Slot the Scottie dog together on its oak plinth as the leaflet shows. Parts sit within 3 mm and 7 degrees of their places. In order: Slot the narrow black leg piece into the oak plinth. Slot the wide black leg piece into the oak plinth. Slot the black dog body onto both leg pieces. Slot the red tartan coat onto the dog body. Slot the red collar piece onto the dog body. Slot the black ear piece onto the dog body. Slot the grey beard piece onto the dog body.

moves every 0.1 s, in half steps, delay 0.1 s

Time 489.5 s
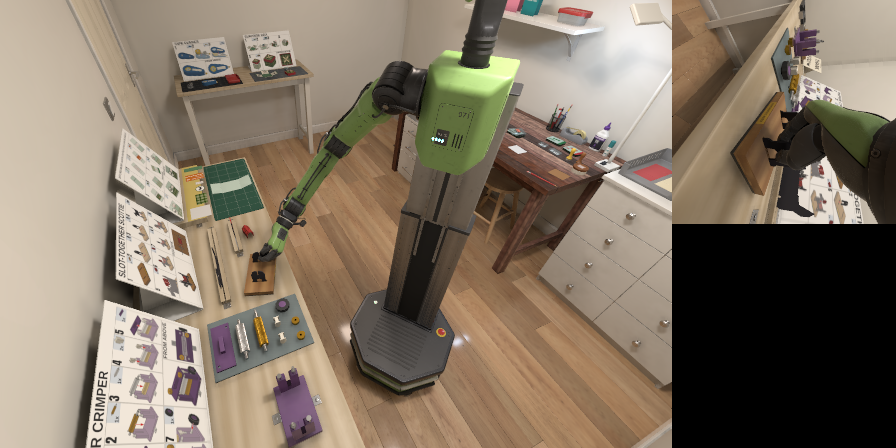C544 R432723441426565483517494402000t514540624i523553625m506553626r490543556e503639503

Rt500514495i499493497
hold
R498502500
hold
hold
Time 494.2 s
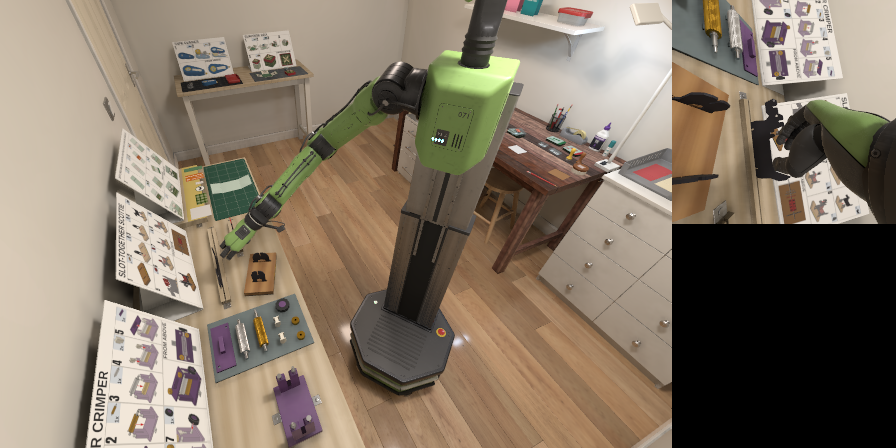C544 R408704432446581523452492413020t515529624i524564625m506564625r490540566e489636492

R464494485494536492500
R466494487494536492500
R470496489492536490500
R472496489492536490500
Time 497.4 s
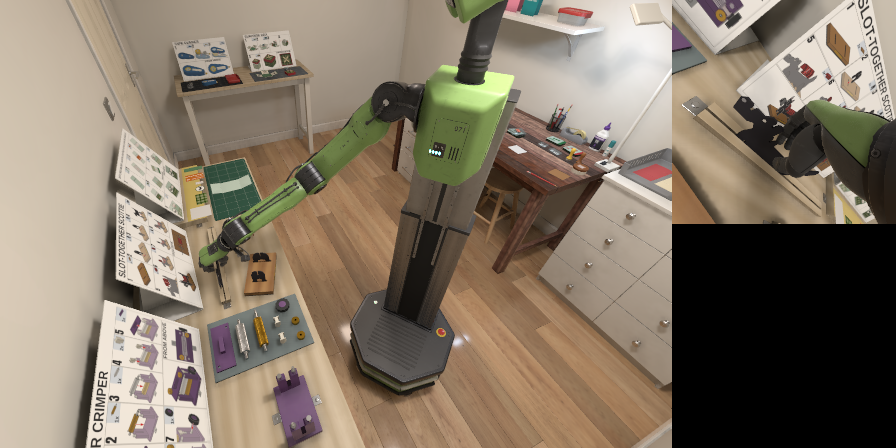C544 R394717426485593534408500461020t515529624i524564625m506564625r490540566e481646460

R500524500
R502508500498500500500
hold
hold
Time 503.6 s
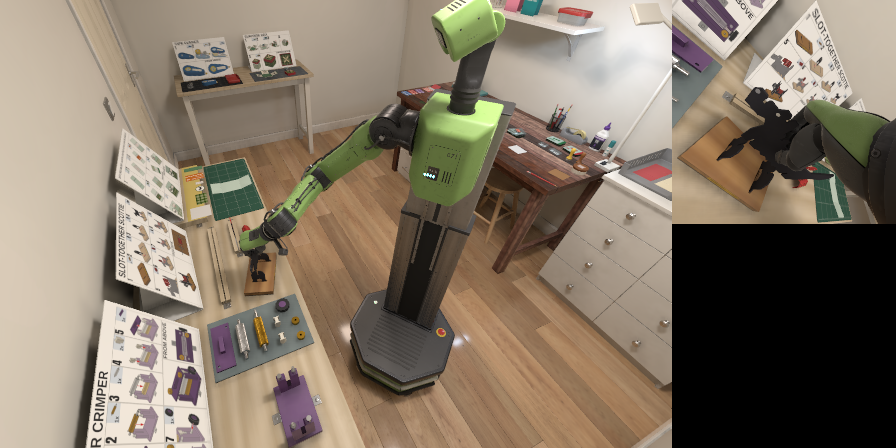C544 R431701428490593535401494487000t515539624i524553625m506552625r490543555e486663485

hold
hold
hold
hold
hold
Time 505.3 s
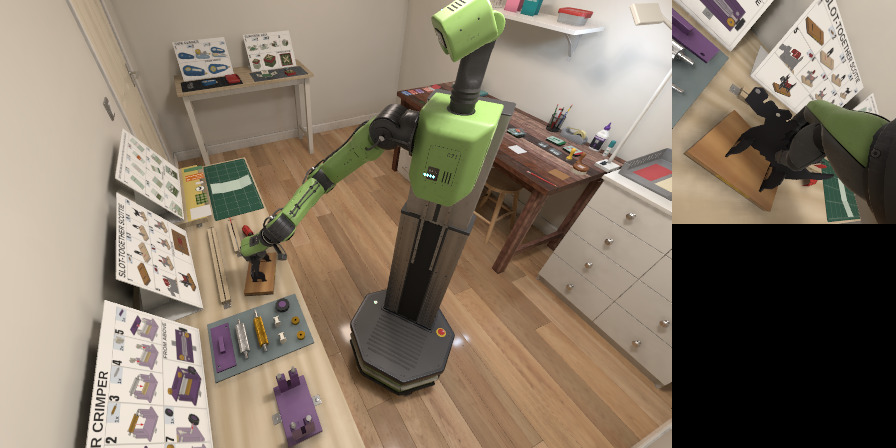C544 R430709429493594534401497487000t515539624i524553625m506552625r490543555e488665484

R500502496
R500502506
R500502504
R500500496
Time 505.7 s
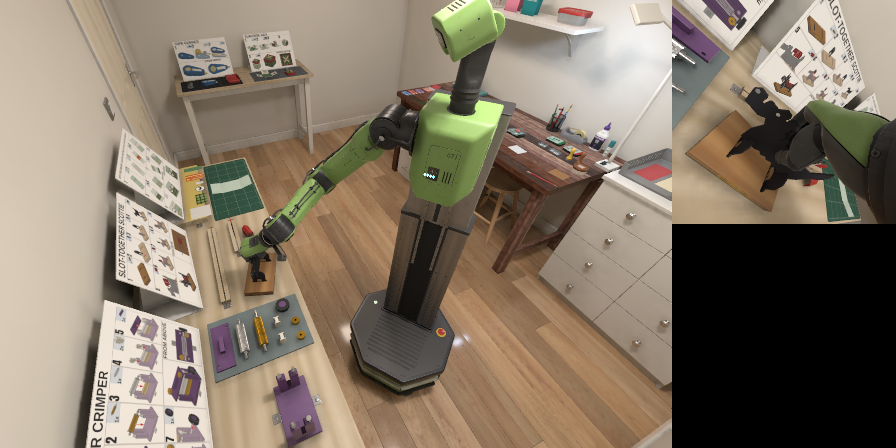C544 R430710429494594535401498487000t515539624i524553625m506552625r490543555e488665484

R500500496
R500500504
R500502502
R500502494t500513495
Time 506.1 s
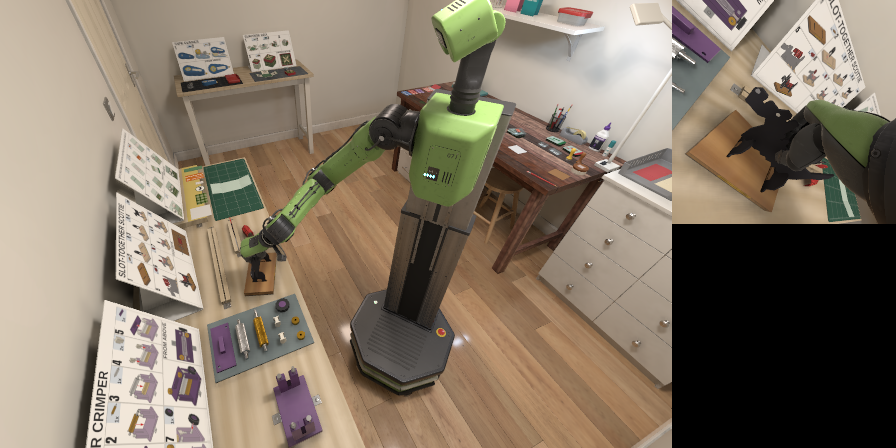C544 R430710429494594535401498487000t515539624i524553625m506552625r490543555e488665484

R500504496
R500504500
R502504504
hold
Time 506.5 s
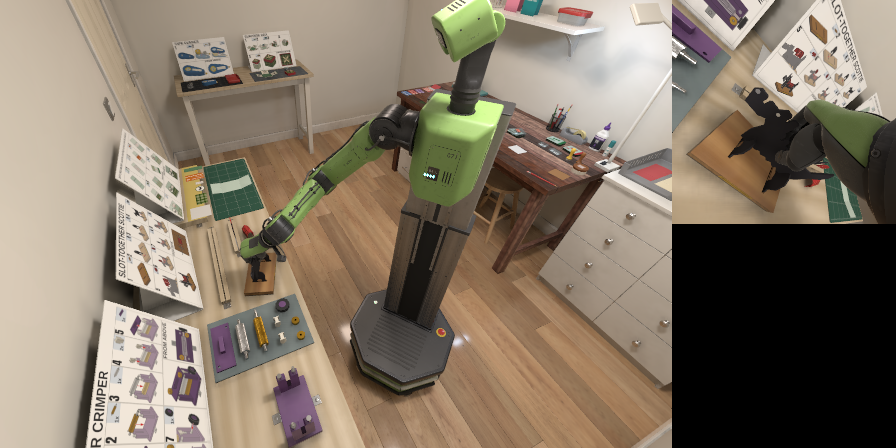C544 R430711428494594534401499487000t515539624i524552625m506552625r490543555e488666483

hold
hold
hold
R498502498
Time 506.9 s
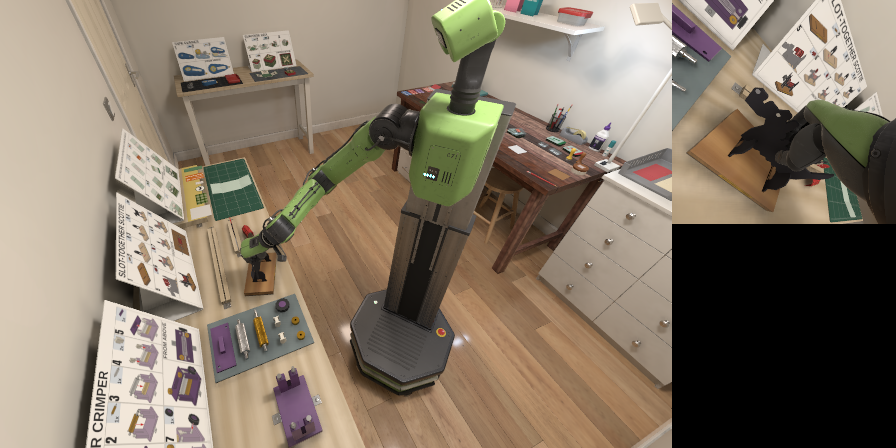C544 R430711429494594534401499487000t515539624i524552625m506552625r490543555e488666484

R498504498500500498500
R500506498
R500508498
R500508500
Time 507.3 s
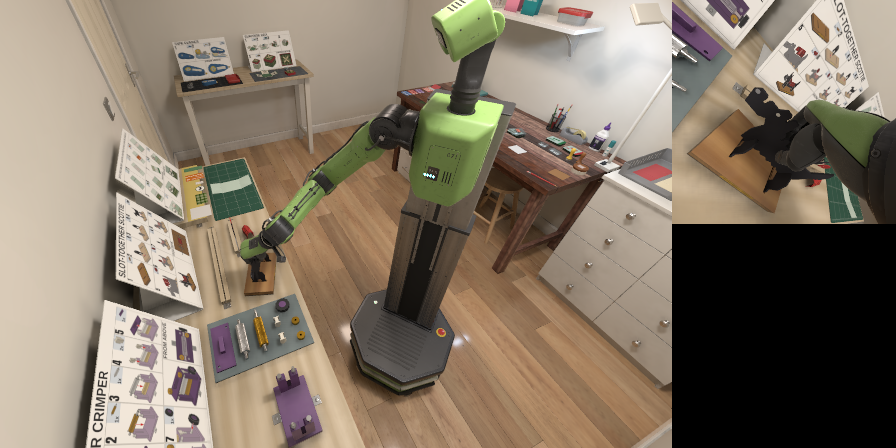C544 R430712428495594534401499487000t515539624i524552625m506552625r490543555e489666483

R500508500
R500508500500500500500
R500506500
R500504500500500500500
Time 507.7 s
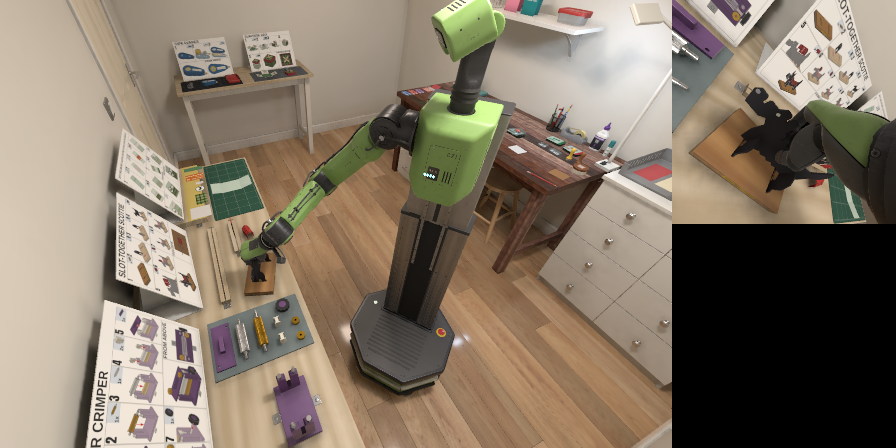C544 R430713428496594534401500487000t515539624i524552625m506552625r490543555e489666483

hold
hold
R500500500
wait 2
Rt500507498i499497499m500496498
Rt500501500i500499500m500499500
Rt500498500i500502500m500502500
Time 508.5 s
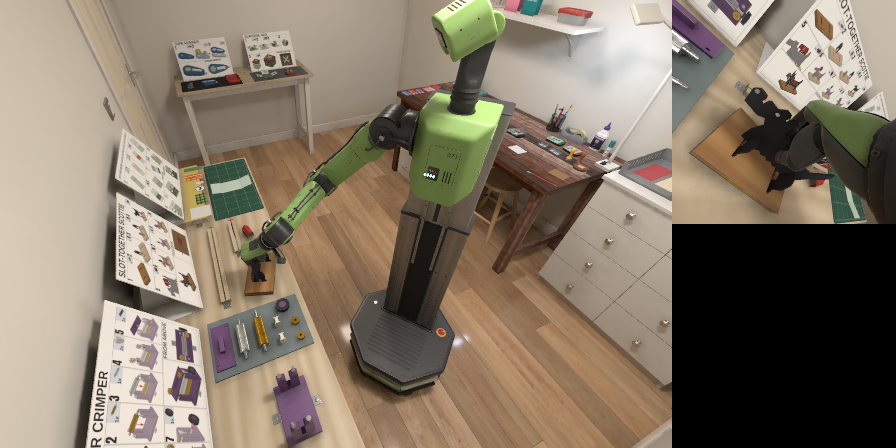C544 R430714428496594534401500487000t515539624i523553625m506552625r490543555e489667483

Rt500497500i500503500m500503500
Rt500497500i500504500m500504500
Rt500496500i500505500m500507500r500499503
Rt500496500i500505500r500499505
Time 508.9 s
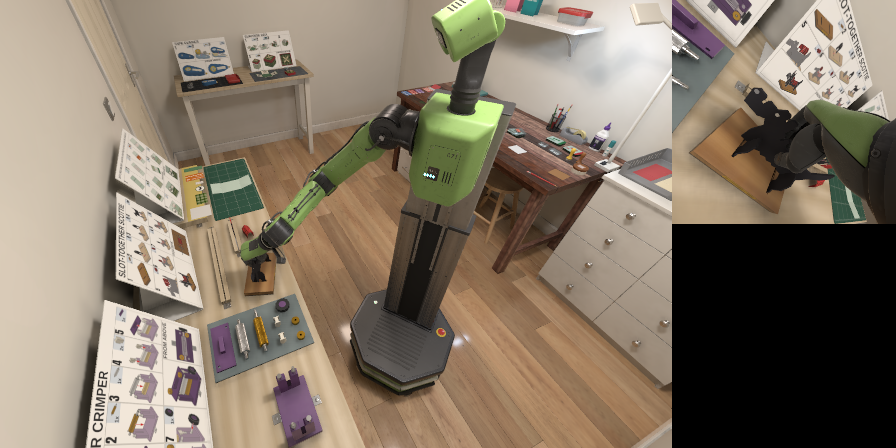C544 R430714429496594534401500487005t515535624i524556625m506555625r490543555e489667483

Rt500499500r500499505
Rr500499505
Rr500499505
Rr500499504
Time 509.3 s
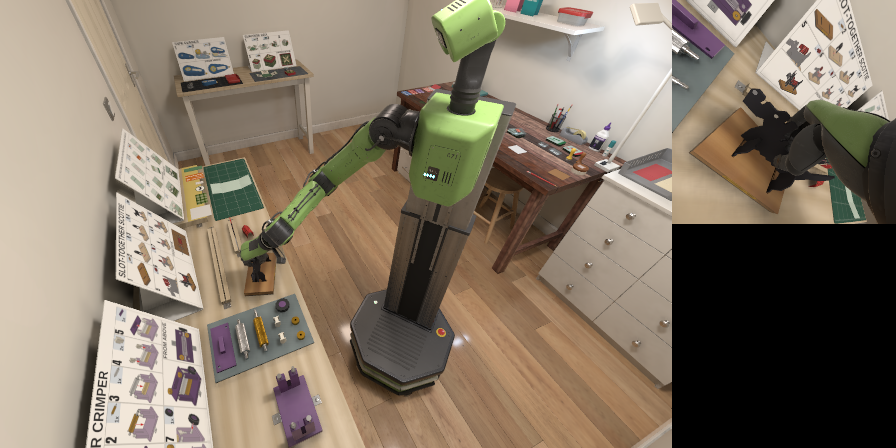C544 R430714429496594534401500487013t515533624i524560625m506560625r490542561e489667483

Rr500499503
hold
hold
R500486498502500500500t500491500i500509500m500509500
R500470500504500502500t500487500i500513500m500513500
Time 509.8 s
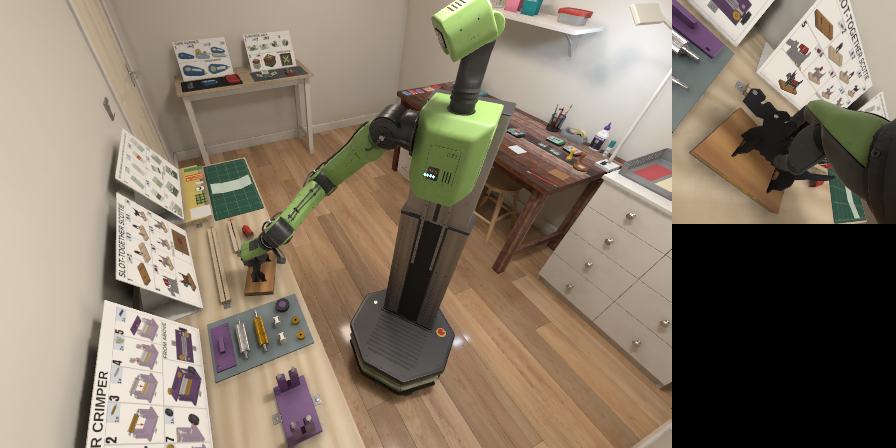C544 R430714429496594534401500487012t515533624i524560625m506561625r490540566e489667483

R496446504506496508500
R492434510508492512500
R480440514506484518500
R470456513502476522500
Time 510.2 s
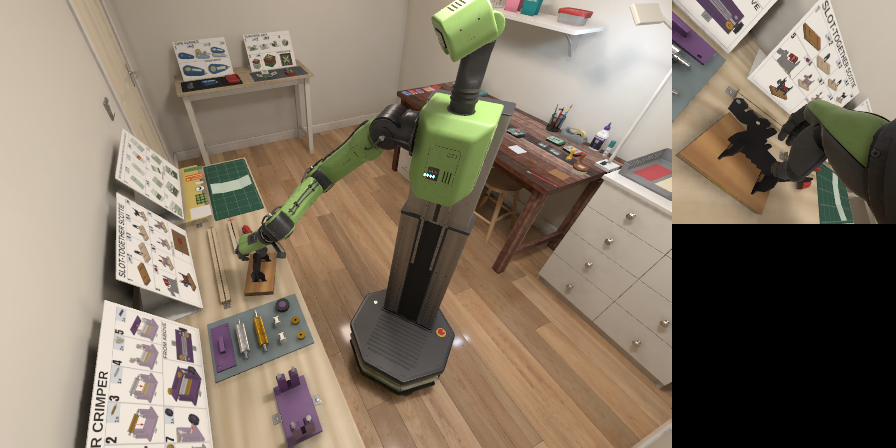C544 R429706429492593537401497485036t514521624i524573625m506573625r490540566e486663485

R460476509498472522500
R454496505494470518500
R450516503490468514500
R450528505488468510500
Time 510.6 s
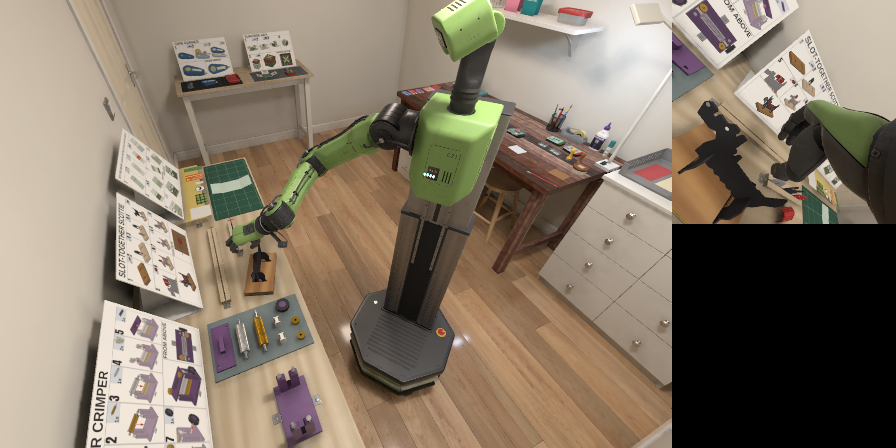C544 R420698431470590532408481466038t514520624i524573625m506573625r490540566e481652495

R456534509486468504500
R460538515486470500500
R466538523486472496500
R471538529484474492500
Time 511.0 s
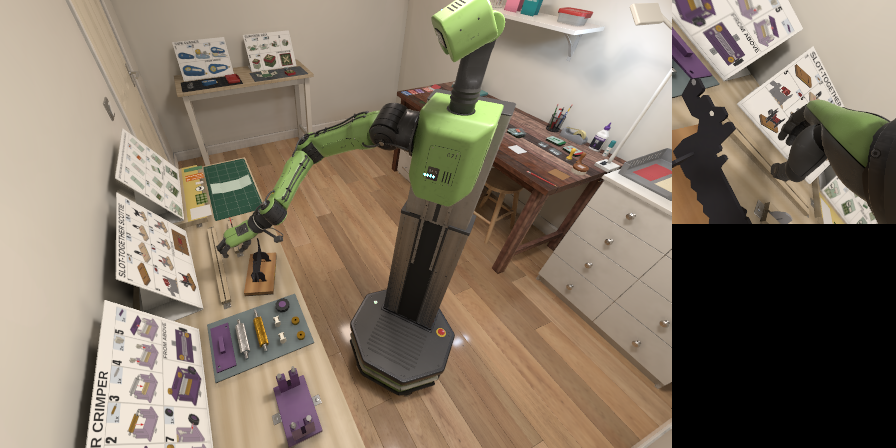C544 R410705432461591516419474448038t514520624i524573625m506573625r490540566e478643502

R475536536484474490500
R479534544486476488500
R485528552488478484500
R491524558488480482500
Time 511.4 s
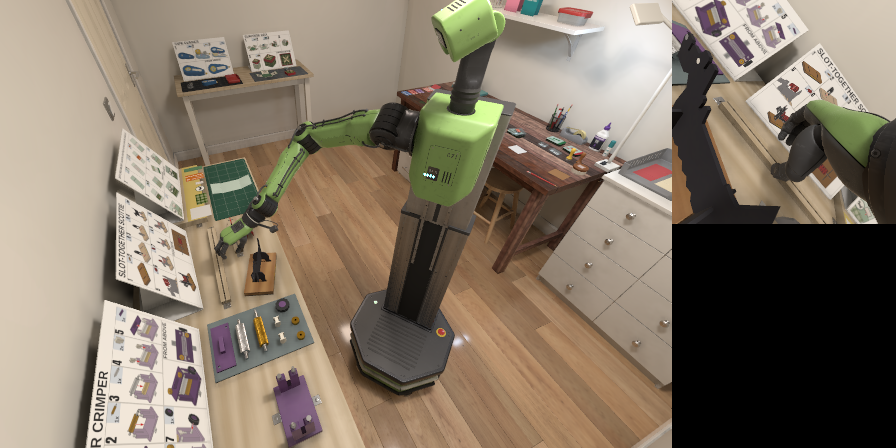C544 R405713439466594500427474436038t514520624i524573625m506573625r490540566e476635505

R495520566488482480500
R501514574488482478500
R504506582490484476500
R510498590493488474500
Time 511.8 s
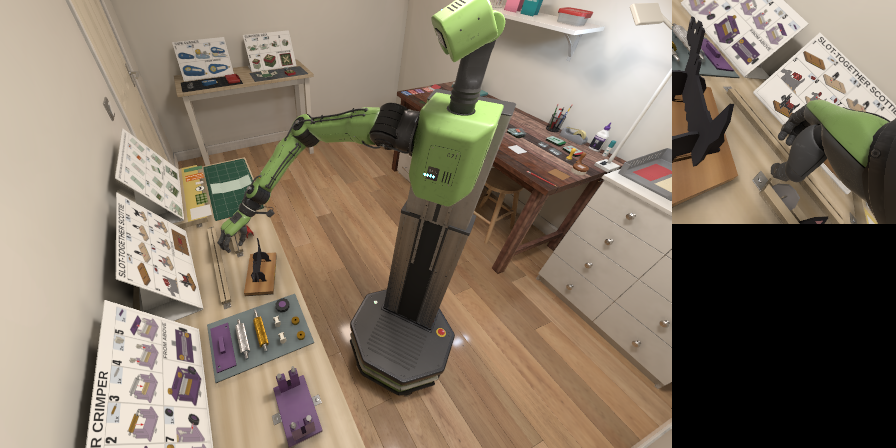C544 R404717453481597488433478429038t514520624i524573625m506573625r490540566e475629507

R514492598495492472500
R516490602497498472500
R512498592504508480500
R506512576512516488500
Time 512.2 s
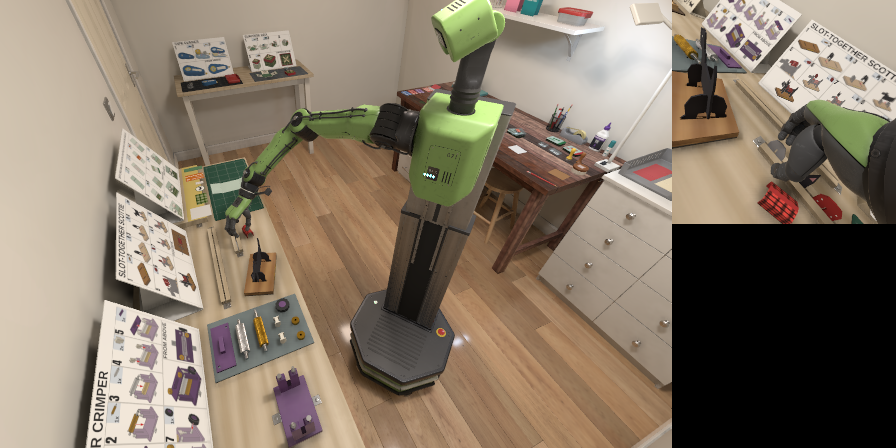C544 R407716473500599483434487426038t514520624i524573625m506573625r490540566e474624508

R499518544512518496500
R496516518510514502500
R498510502
hold
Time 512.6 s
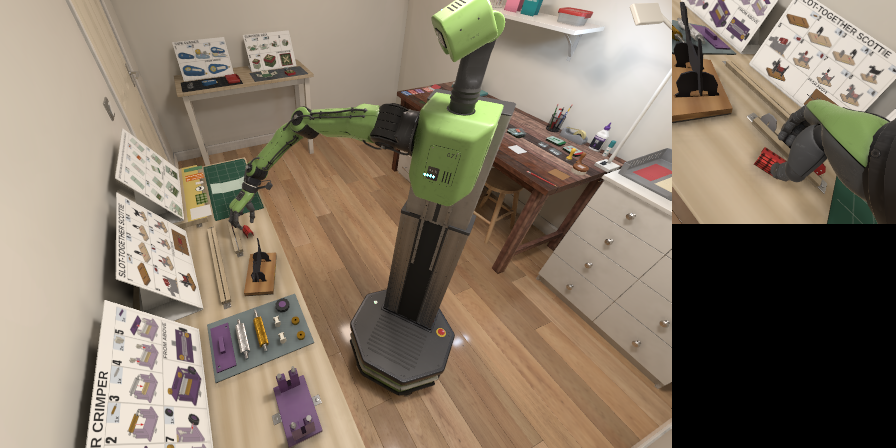C544 R407719484503599490426495433038t514520624i524573625m506573625r490540566e475623509

hold
hold
R500500500
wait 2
R500508500494506502500
R502518502488510504500
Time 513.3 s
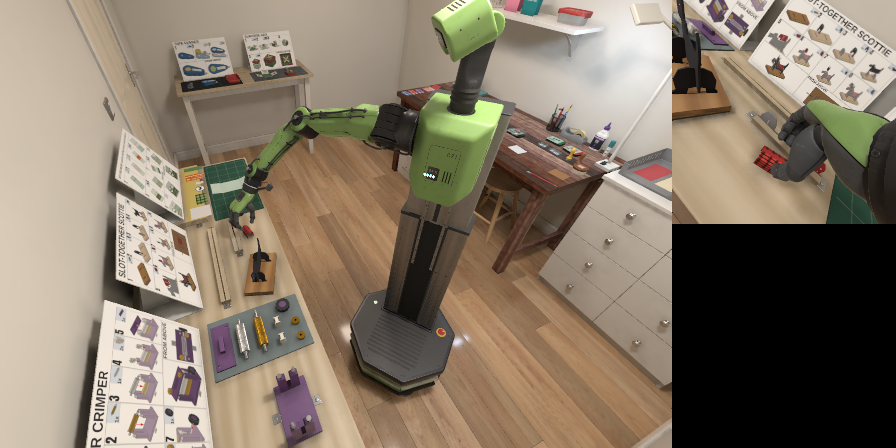C544 R407720484502600491426496433038t514520624i524573625m506573625r490540566e475624510

R504534500496508510500
R504544498506506516500
R502540496510506514500
R502526498506504510500
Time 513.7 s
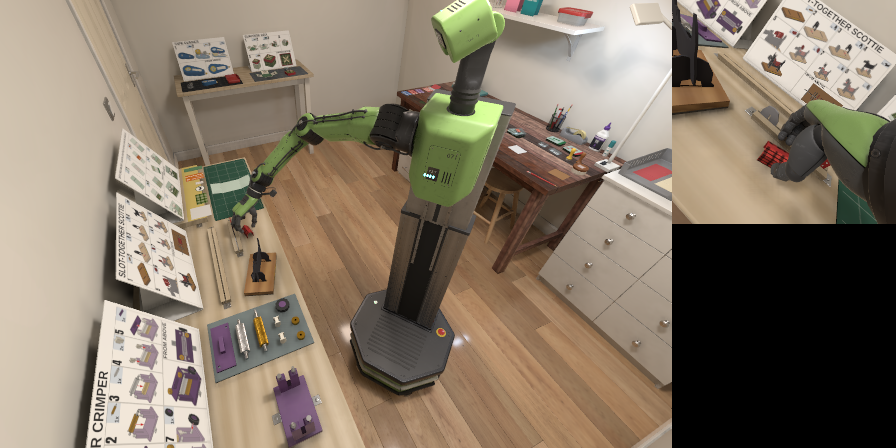C544 R407726484495599488423489438038t514520624i524573625m506573625r490540566e479631511

R502512498502502506500
R500504500
R500500500
hold
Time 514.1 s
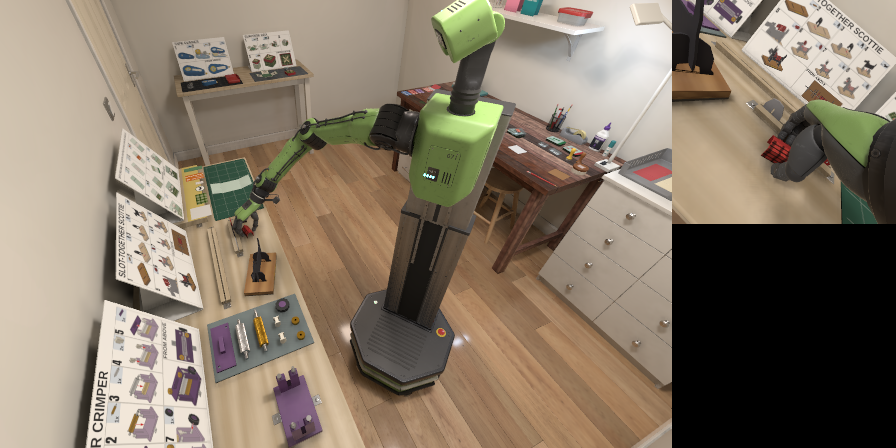C544 R407730484490599491422487439038t514520624i524573625m506573625r490540566e481635511

hold
hold
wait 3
Rt501505500i500496500m500495500
hold
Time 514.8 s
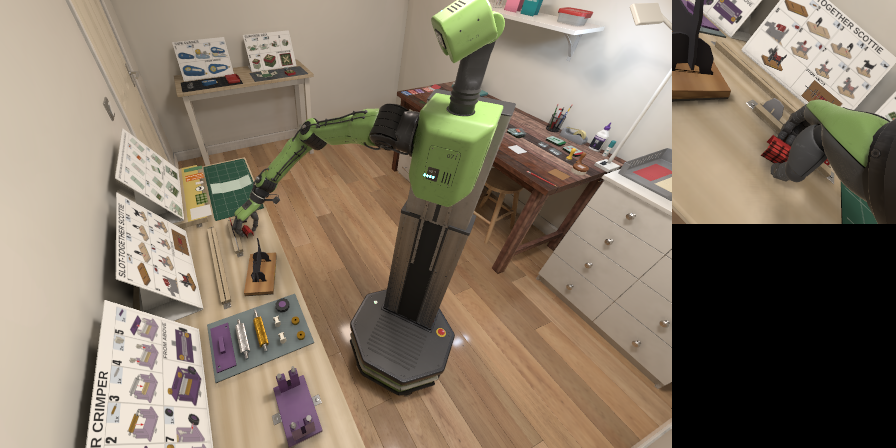C544 R407730484490599491422487439038t514520624i524573625m506573625r490540566e481635511

Rt500505500i500496500m500495500
Rt500504500i500496500m500495500
Rt500504500i500496500m500495500
Rt500501500i500496500m500498500
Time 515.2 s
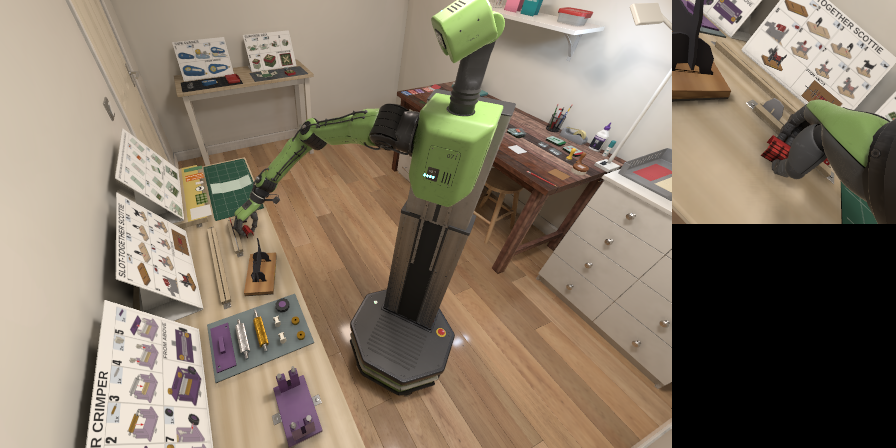C544 R407730484490599491422487439027t515526624i524568625m506567626r490540566e481635511

Rt500499500i500498500m500501500
Rt500505499i500499500m500497499
Rt501510498i500498499m500495498r500500498
Rt501513497i499496499m500493498r500500497
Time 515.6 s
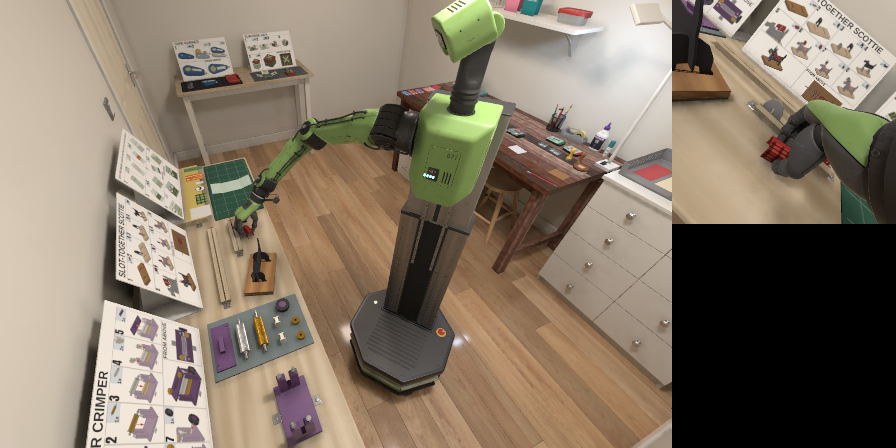C544 R407730484490599491422487439026t515526624i524567625m506566626r490540566e481635511

R502496500500500500500m500494498
R500492500500498498500i499495499r500500497
R500486500498498496500m500494498r500500497
R498480500494498492500
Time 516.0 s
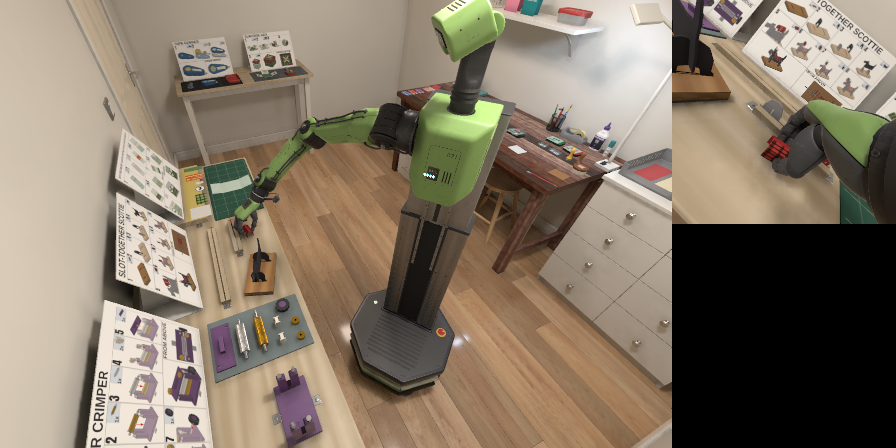C544 R407729484491599491422487439024t515528624i523566625m506566625r490540563e481634511

R498474502492498492500r500500497
R500474502492496492500
R500480502494496492500
R500490500r500501498
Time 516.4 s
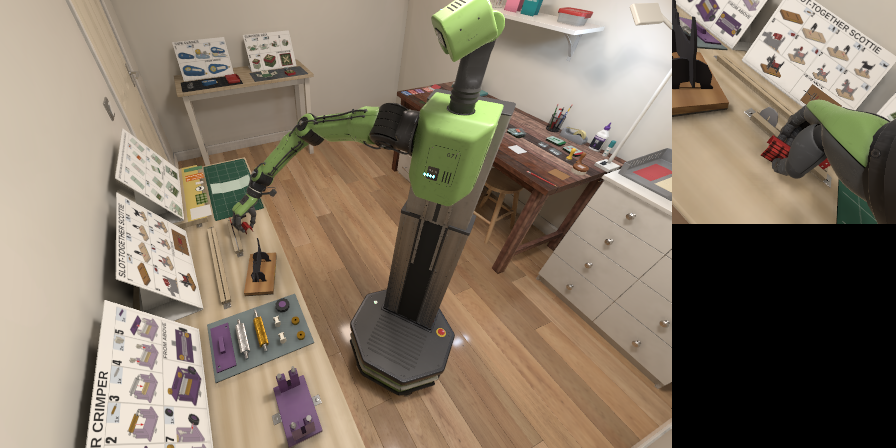C544 R407724484497599486423489438024t515527624i523566625m507566625r490540559e479630511

hold
hold
Rr500501499
hold
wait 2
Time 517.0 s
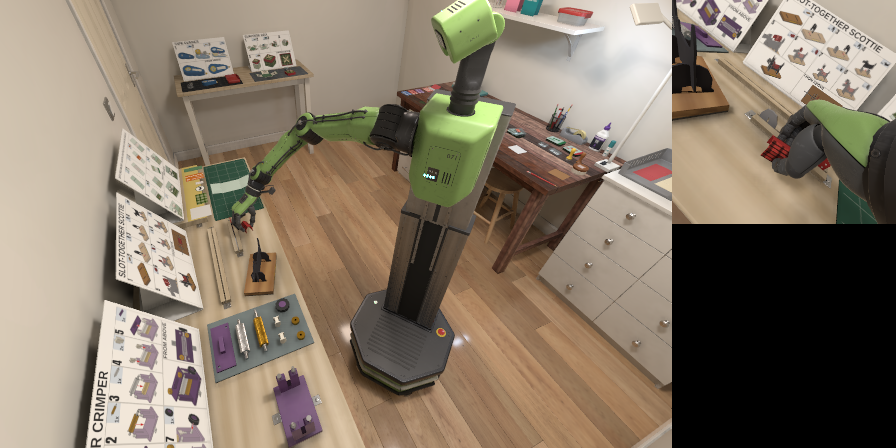C544 R407723484499599485423490437024t515527624i523566625m507566625r490542556e478630511

R500498500
R500488500e502490500
R502472500e502474500
R502456500e500458500
R502450500e498452500
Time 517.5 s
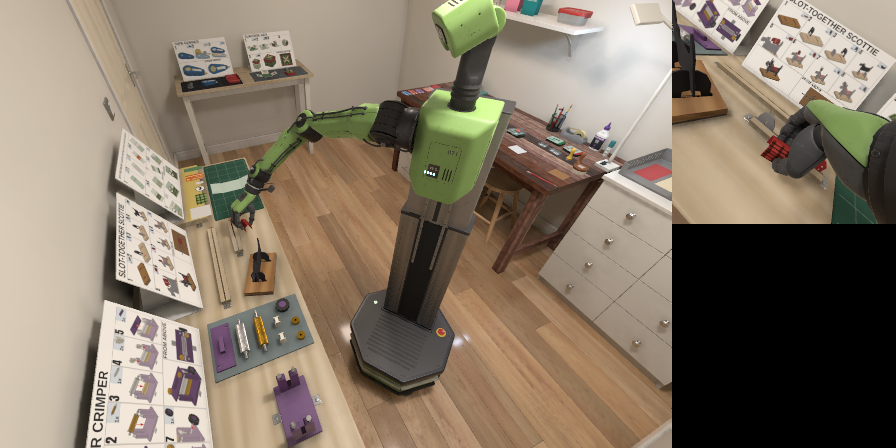C544 R407721484499599485423490437024t515527624i523566625m507566625r490542556e478627511

R502450500e500452500
R502460500e502460500
R502476500e502476500
hold
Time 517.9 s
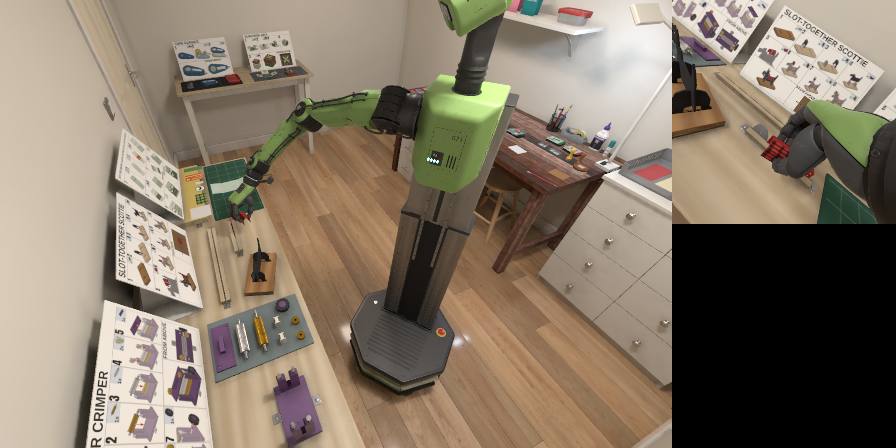C544 R407710484499599485423490437024t515527624i523566625m507566625r490542556e478617511

R500500498
hold
hold
R498500496
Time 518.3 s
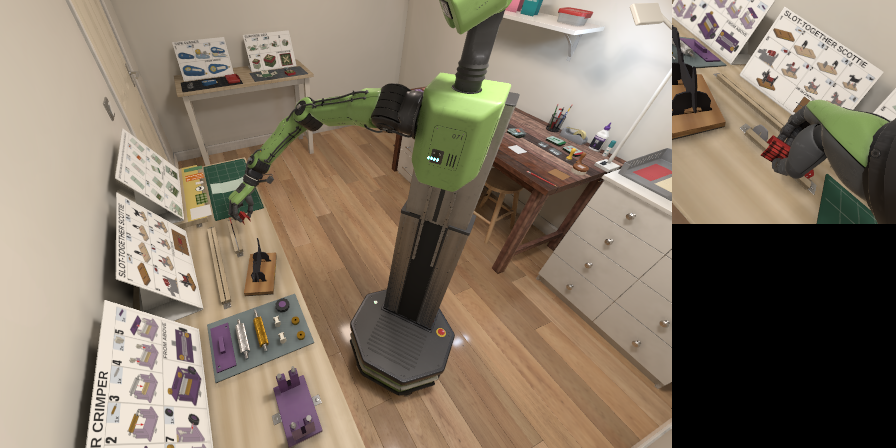C544 R407710484499599485423490437024t515527624i523566625m507566625r490542556e478616511

R496500480502502504500
R495502456504502506500
R495504430506506508500
R498504414508510512500
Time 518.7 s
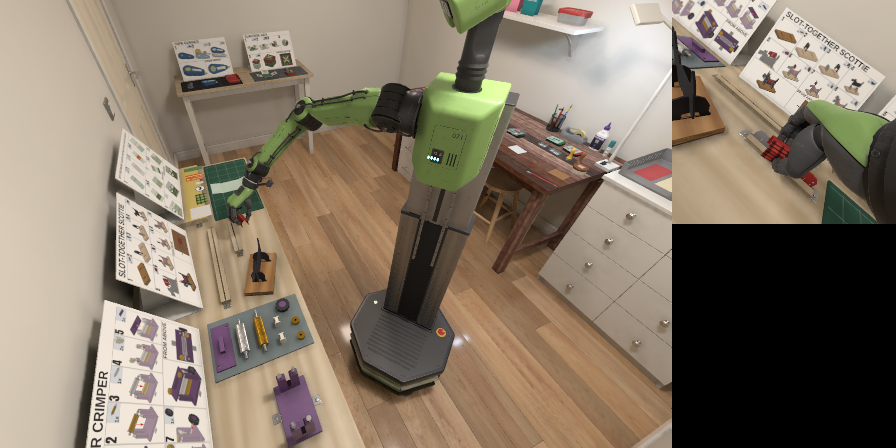C544 R407710478496599487422488438024t515527624i523566625m507566625r490542556e478616510

R502498408510514514500
R510490410508514514500
R516484416506516512500
R522480422504518512500
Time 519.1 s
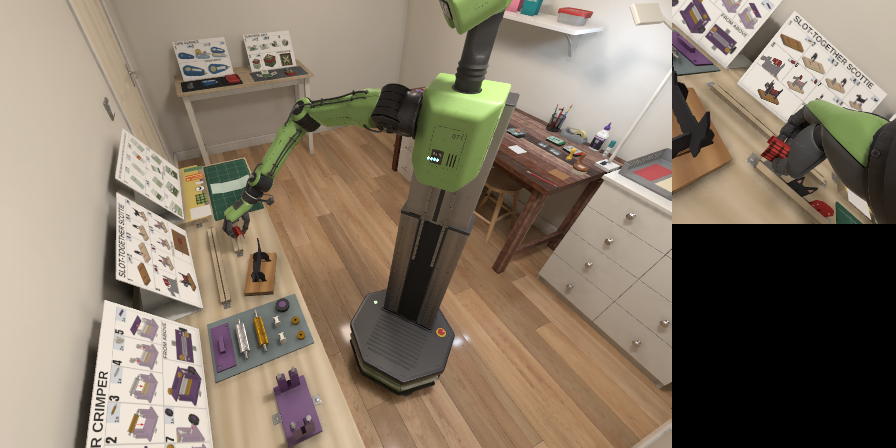C544 R407710459486599494418485445024t515527624i523566625m507566625r490542556e476616509

R527474429504520512500
R531470435504520510500
R537466441502522508500
R545464447502524508500
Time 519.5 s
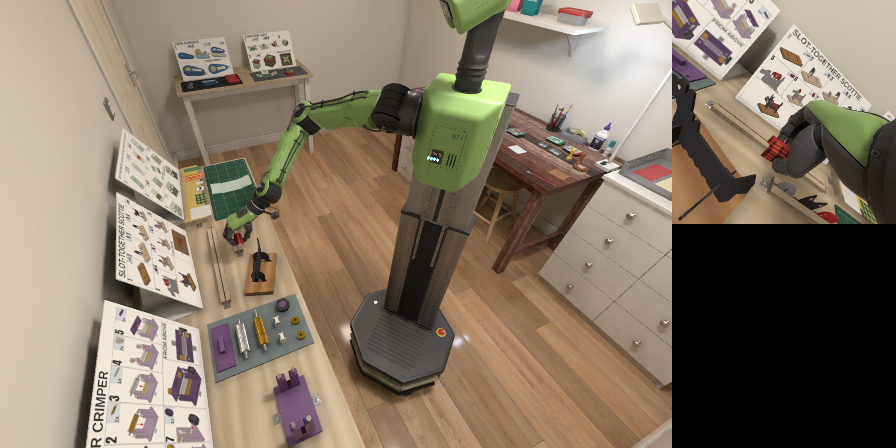C544 R413704445478597499412479457024t515527624i523566625m507566625r490542556e476618508

R551466453500526504500
R555474459496528500500
R555494469490530494500
R551514475488528490500
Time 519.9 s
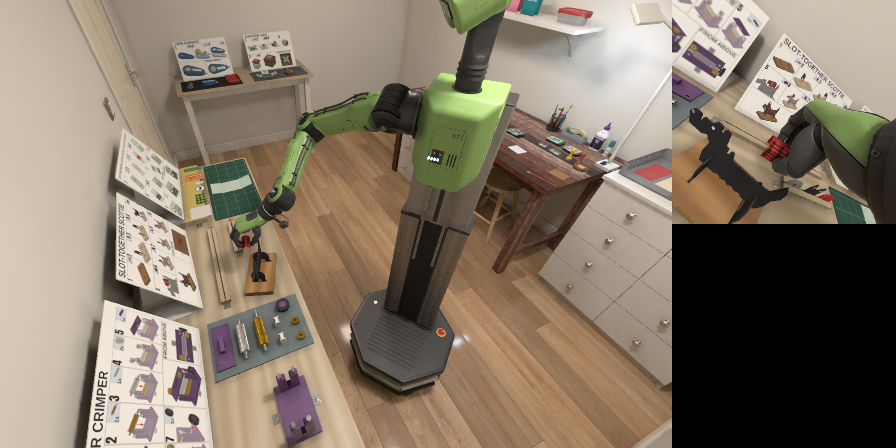C544 R424698436476597502406477475024t515527624i523566625m507566625r490542556e479626507

R536526485488520490500
R520528490490512492500
R508518496
hold
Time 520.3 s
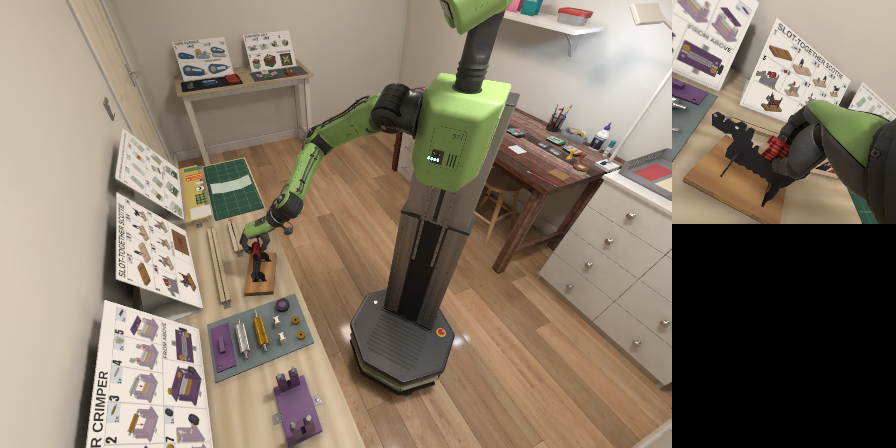C544 R430703432482598497402482490024t515527624i523566625m507566625r490542556e486637505

R502502500500500500500
hold
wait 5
R498500500
hold
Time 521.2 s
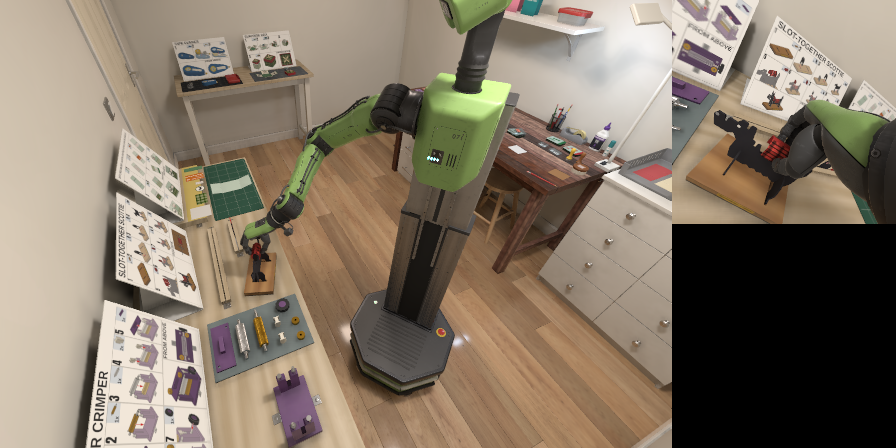C544 R430703432483598497402483490024t515527624i523566625m507566625r490542556e487638504

hold
hold
R502510500500500498500
R502520500
R500522500500500496500
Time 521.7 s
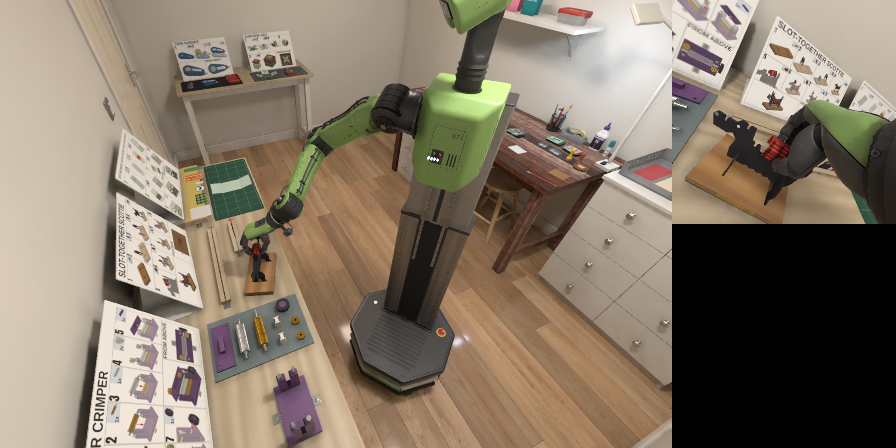C544 R430704432483599497402483490024t515527624i523566625m507566625r490542556e487639504

R500518500
R500518500500500498500
R500522500500500496500
R500524500
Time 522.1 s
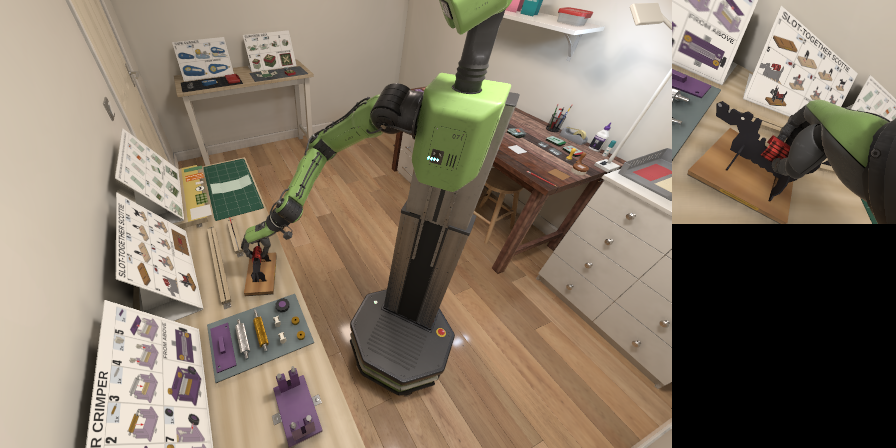C544 R430708432485599497402485490024t515527624i523566625m507566625r490542556e490642503

R500520498500500498500
R500516498500500498500
R500512500
R500508502
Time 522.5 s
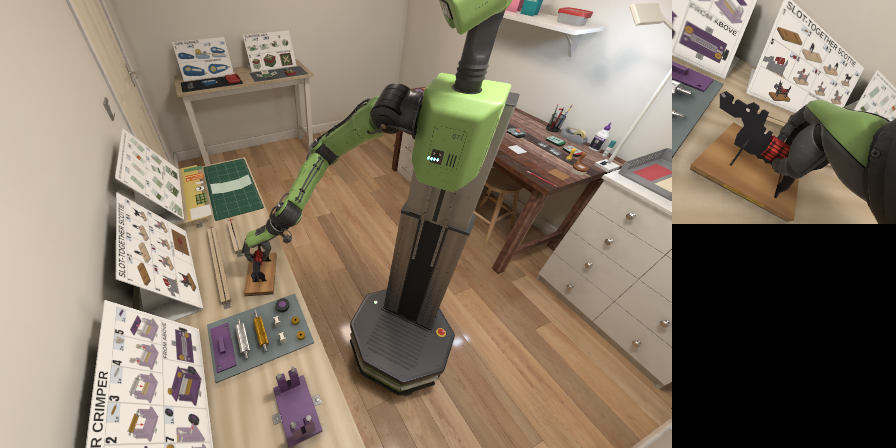C544 R430713432488599497401487490024t515527624i523566625m507566625r490542556e492646501

R500506500500500500500
hold
hold
hold
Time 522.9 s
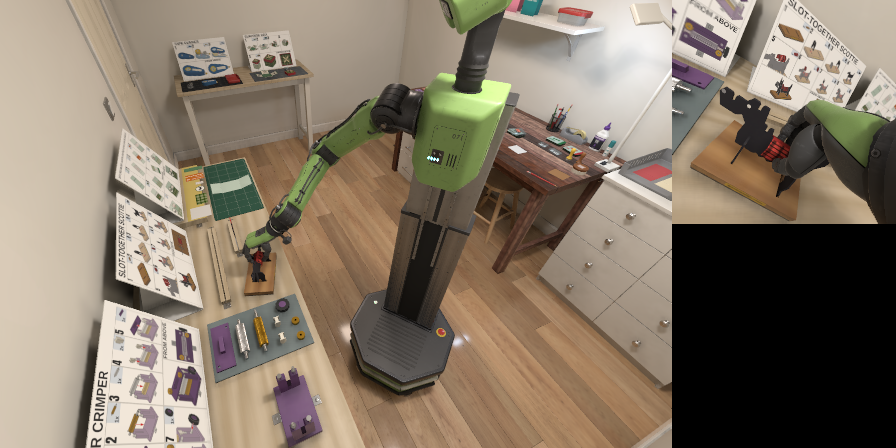C544 R430714432488599497401488490024t515528624i523566625m507566625r490542556e492646500

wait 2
Rt500505499i500498499m499497499
Rt500501500i500499500m500499500
Rt500498500i500502500m500502500
Rt500497500i500503500m501503500
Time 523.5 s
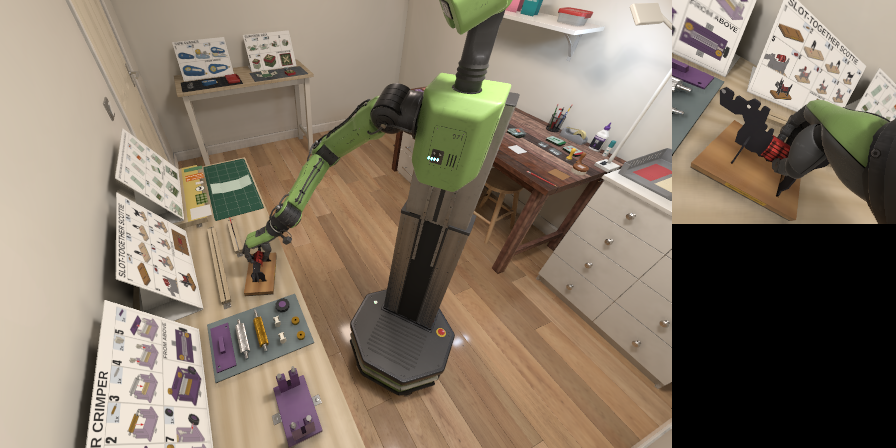C544 R430714432488599497401488490024t515527624i523567625m506566625r490542556e492646500

Rt500496500i500504500m500504500
Rt500495500i500505500m500506500r500499502
Rr500499505
Rr500499505
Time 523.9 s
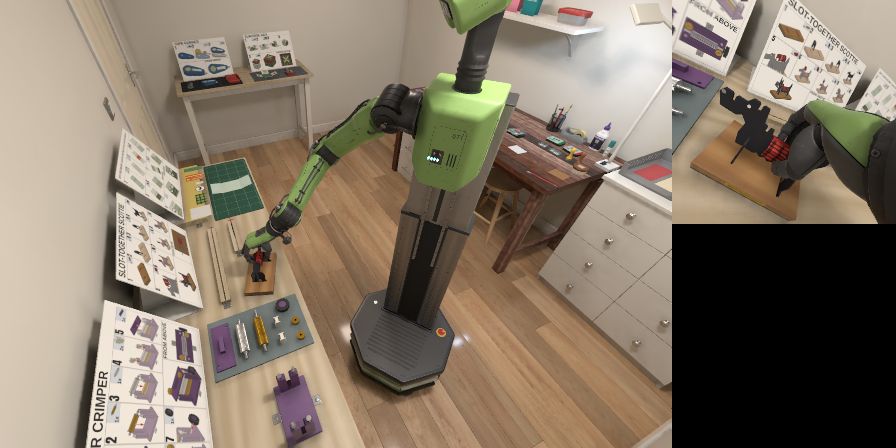C544 R430714432488599497401488490033t515523624i524571625m507571626r490542557e492646500

Ri500501500r500499506
Rt500499500r500499505
hold
hold
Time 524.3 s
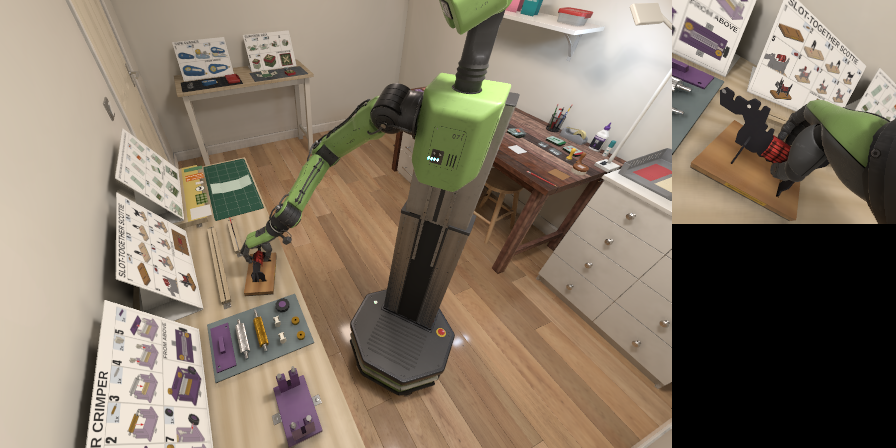C544 R430714432488599497401488490038t515520624i524573625m507574626r490540564e492646500

R500486500502500502500r500500501
R500472500502500504500
R502464500502500504500
R502466500502502504500
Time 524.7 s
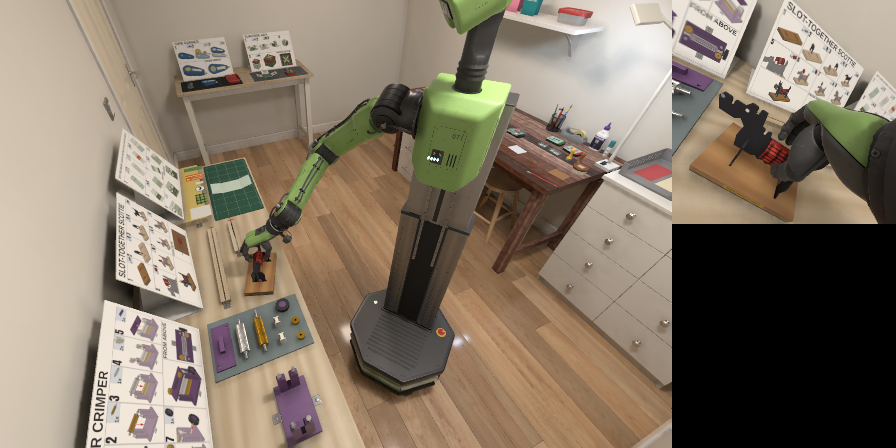C544 R430711432487599498401487489039t515520624i524573625m507574626r490540566e491645501

R502480500
R500492498
hold
hold
